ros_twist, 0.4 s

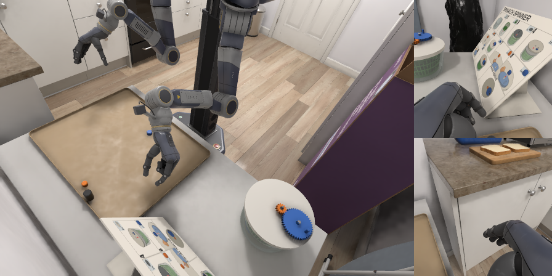R 448 -198 159, 33 38 -86, 67 -74 -7, 96, tips 15 -12 123, 21 106 124, 4 106 125, -13 107 122, -28 104 102. L 586 378 123, 66 9 -74, 13 -99 0, 19, tips 15 -23 124, 15 -71 126, 7 -43 74, -10 -40 67, -22 -39 60. Base. Camera 786 674 726, -55 -37 -75, -68 72 14

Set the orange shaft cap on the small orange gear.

right_twist: {linear: {x: 0.000, y: 0.000, z: 0.000}, angular: {x: 0.00, y: 0.00, z: 0.00}}
right_gripper: {position: 0.096}
right_thumb: {thumb_x: 0.000, thumb_y: 0.000, thumb_z: 0.000}
right_index: {index_x: 0.000, index_y: 0.000, index_z: 0.000}
right_middle: {middle_x: 0.000, middle_y: 0.000, middle_z: 0.000}
right_ring: {ring_x: 0.000, ring_y: 0.000, ring_z: 0.000}
right_little: {little_x: 0.000, little_y: 0.000, little_z: 0.000}
left_twist: {linear: {x: 0.112, y: -0.200, z: -0.059}, angular: {x: 0.00, y: -0.03, z: -0.16}}
left_gripper: {position: 0.019}
left_thumb: {thumb_x: 0.000, thumb_y: 0.000, thumb_z: 0.000}
left_index: {index_x: 0.000, index_y: 0.000, index_z: 0.000}
left_middle: {middle_x: 0.000, middle_y: 0.000, middle_z: 0.000}
left_ring: {ring_x: 0.000, ring_y: 0.000, ring_z: 0.000}
left_little: {little_x: 0.000, little_y: 0.000, little_z: 0.000}
cmd_vel: {linear: {x: 0.000, y: 0.000}, angular: {z: 0.000}}
